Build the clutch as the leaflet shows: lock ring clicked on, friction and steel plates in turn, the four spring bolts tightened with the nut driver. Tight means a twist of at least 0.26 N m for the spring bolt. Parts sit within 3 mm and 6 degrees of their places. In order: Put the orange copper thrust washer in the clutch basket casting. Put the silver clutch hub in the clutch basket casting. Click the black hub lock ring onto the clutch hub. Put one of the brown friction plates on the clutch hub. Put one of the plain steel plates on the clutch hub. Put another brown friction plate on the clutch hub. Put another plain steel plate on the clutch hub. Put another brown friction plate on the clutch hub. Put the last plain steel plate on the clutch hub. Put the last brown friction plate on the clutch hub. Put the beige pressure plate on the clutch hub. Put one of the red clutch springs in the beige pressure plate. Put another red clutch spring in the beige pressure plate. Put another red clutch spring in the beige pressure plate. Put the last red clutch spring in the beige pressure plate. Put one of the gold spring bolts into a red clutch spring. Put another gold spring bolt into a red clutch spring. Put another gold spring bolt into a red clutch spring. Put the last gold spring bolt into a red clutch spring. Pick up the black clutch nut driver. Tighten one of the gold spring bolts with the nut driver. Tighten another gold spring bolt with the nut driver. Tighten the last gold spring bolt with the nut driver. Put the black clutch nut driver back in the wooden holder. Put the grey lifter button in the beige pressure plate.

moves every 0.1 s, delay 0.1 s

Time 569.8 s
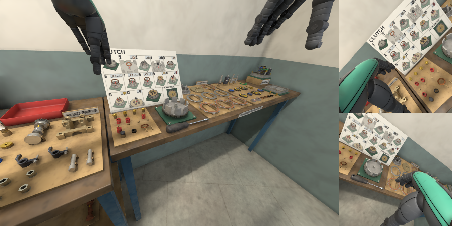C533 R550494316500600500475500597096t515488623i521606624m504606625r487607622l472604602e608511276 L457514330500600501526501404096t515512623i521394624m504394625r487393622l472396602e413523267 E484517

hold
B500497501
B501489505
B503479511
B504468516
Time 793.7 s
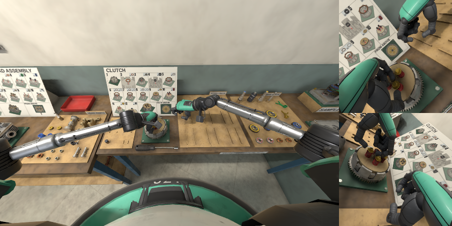C551 R512629350483598508411481541015t517526606i517568608m506543574r490540566l479539560e601569280 L479629333512599499476502403014t517474606i517433607m507456574r490460566l478460558e392567268 E497551

L489489503l501500501
L478481507i499498501
L464485511l501501501
L454496513i500499500
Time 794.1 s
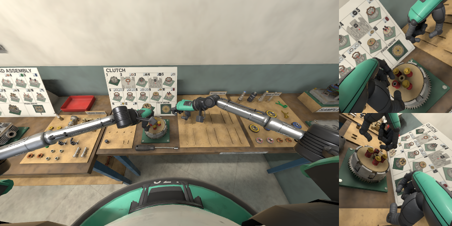C551 R512629350483598508411481541015t517526606i517568608m506543574r490540566l479539560e600569280 L470623335512599499476502403016t517475606i517431608m507456574r490460566l479460559e387562265 E497551

L450503514500502500500i500501499e480478484
L450506514500504501500e484479486
L450509515500506503500e488484488
L451512515501507504500e492488491
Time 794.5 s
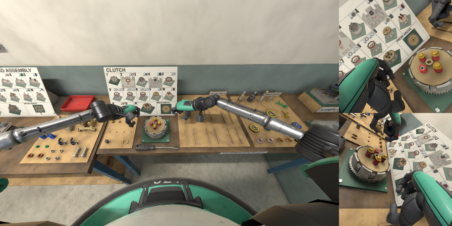C551 R512629350483598508411481541015t517526606i517568608m506543574r490540566l479539560e601569280 L451625341511599499472502404016t517475606i517432607m507456574r490460566l479461560e381555260 E497551

L452514514501508504500e494490494
L452513514501508503500
L451512514501508503500
L451513513501508504500
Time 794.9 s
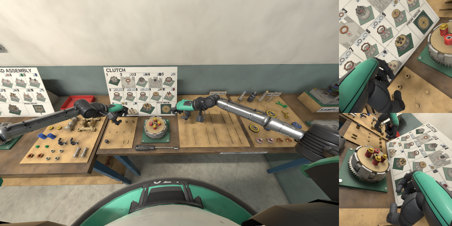C551 R512629350483598508411481542015t517526606i517568608m506543574r490540566l479539560e601569280 L430631347505600499461501408016t517475606i517432607m507456574r490460566l479461560e378551257 E497551

L451513514501508504500
L455512513501507504500
L472507508
L490503503501502501500
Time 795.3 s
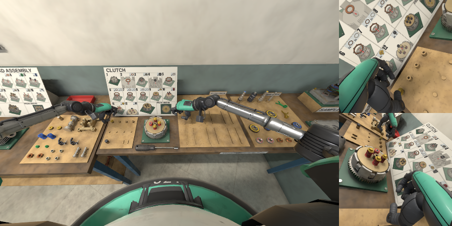C551 R512629350483598508411481541015t517526606i517568608m506543574r490540566l479539560e601569280 L411636352500600499452500412016t517475606i517432607m507456574r490460566l479461560e379551258 E497551

hold
hold
L500509498
L498518498
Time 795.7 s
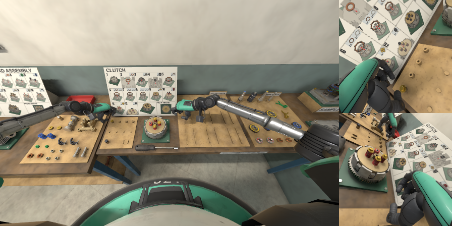C551 R512629350483598508411481541015t517526606i517568608m506543574r490540566l479539560e601569280 L410636353500600500451500413016t517475606i517432607m507456574r490460566l479461560e379552258 E497551

L498521499501500500500
L499517500
L500510500
hold
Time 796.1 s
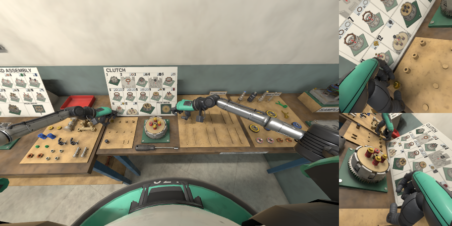C551 R512629350483598508411481541015t517526606i517568608m506543574r490540566l479539560e601569280 L409645352500600501451501413016t517475606i517432607m507456574r490460566l479461560e381555259 E497551

hold
Lt500497500i500502500
Lt500495500i500504500
Li500504500
Li500504500
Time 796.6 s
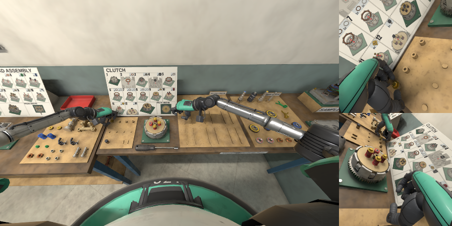C551 R512629350483598508411481541015t517526606i517568608m506543574r490540566l479539560e601569280 L409645352500600501451501413013t517473606i517433607m507456574r490460566l479461560e381556260 E497551

Lt500498500i500504500
Li500505500
Lt500498500i500505500
Lt500497500i500500501
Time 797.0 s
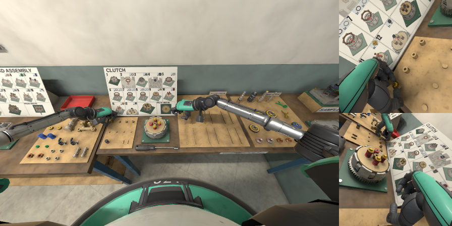C551 R512629350483598508411481541015t517526606i517568608m506543574r490540566l479539560e601569280 L409645352500600501451501413007t517469606i518438608m507456574r490460566l479461560e381556260 E497551

L500500499t500497500i500499500
Lt500500499i500502499
Lt501499498i501505498m500500498r500500498l500500498
Lt501498498m500500497r500500497
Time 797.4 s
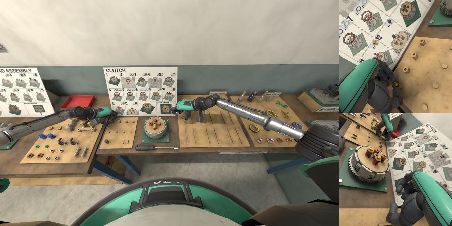C551 R512629350483598508411481541015t517526606i517568608m506543574r490540566l479539560e601569280 L409645352500600501451501413005t517467607i518438608m507456574r490460566l479461560e381556259 E497551

Lm500500497l501500497
Lm500500497r500500497
Lm500500497r500500497l501499497
Lm500500497r500500497
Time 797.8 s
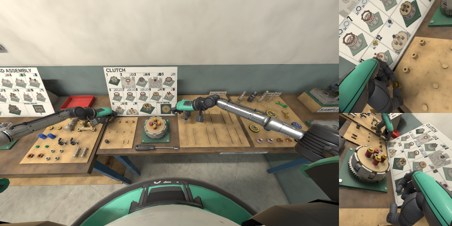C551 R512629350483598508411481541015t517526606i517568608m506543574r490540566l479539560e601569280 L409645352500600501451501413005t517468606i518439608m507456570r490460563l479461557e381556259 E497551

Lm500500497r500500497l500500498
L500499499m500500497r500500497l500500498
L500491499
L503481499
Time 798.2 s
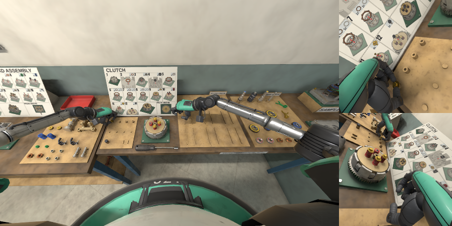C551 R512629350483598508411481541015t517526606i517568608m506543574r490540566l479539560e601569280 L409645352500600501451501413005t518468606i518439608m507456567r490460560l479460554e381556259 E497551

L514472497m500499499r500499499l500499499
L528468495t500497499i500504498
L541473492r499498499e496488500
L549480490
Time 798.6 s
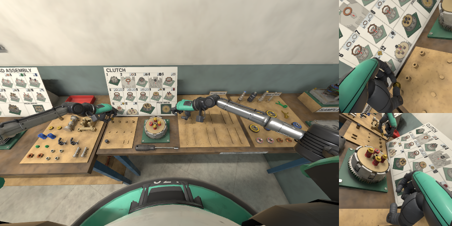C551 R512629350483598508411481541015t517526606i517568608m506543574r490540566l479539560e601569280 L415634351499600501451501413003t518467606i518441607m507456565r491460558l479459552e379551257 E497551

L552484489i501504499
L552484489
L553486488
L553489488499498500500
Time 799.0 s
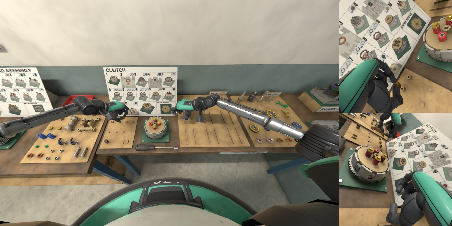C551 R512629350483598508411481541015t517526606i517568608m506543574r490540566l479539560e601569280 L436626346499600501451501413003t518466606i518441608m507455565r490458558l479459552e379550259 E497551

L553493488499492499500
L554496489499486499500
L554499488500483499500e524522523
L550499489501484499500
